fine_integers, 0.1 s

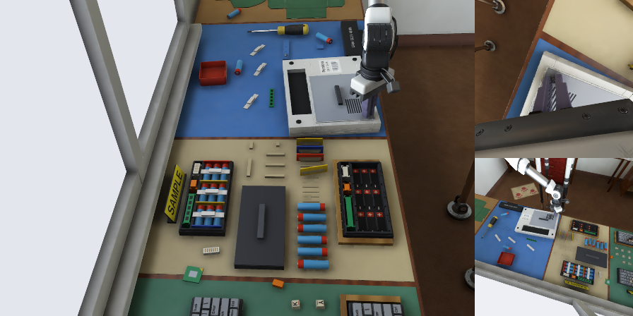R 606 158 813, 1 1 -100, 76 65 1, 8. Base. Camera 813 1228 1679, 11 -71 -69, -99 -7 -8
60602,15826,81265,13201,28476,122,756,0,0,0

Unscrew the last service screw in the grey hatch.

60588,15818,81260,4561,30996,83,0,-1,2,-1
